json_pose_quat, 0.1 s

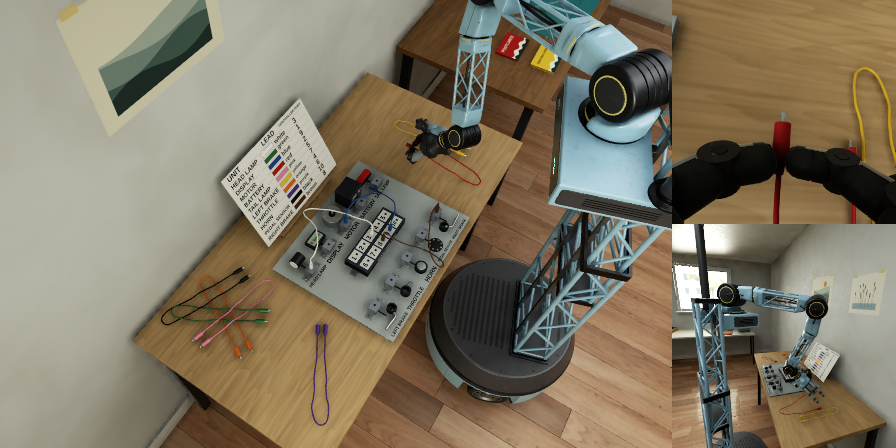R 527 -279 80, 57 -33 -75, -29 -94 19, 5, tips 0 -17 159, 30 94 177, 0 11 161, -30 93 177. Base. Camera 468 1057 1657, 13 -51 -85, -97 -26 0
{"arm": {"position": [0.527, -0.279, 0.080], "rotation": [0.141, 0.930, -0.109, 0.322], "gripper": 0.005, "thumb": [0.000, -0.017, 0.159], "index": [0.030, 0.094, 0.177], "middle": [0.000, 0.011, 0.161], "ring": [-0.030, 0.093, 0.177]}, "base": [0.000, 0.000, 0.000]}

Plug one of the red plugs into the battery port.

{"arm": {"position": [0.528, -0.279, 0.083], "rotation": [0.138, 0.933, -0.096, 0.318], "gripper": 0.000, "thumb": [0.000, -0.009, 0.153], "index": [0.030, 0.093, 0.177], "middle": [0.000, -0.002, 0.154]}}
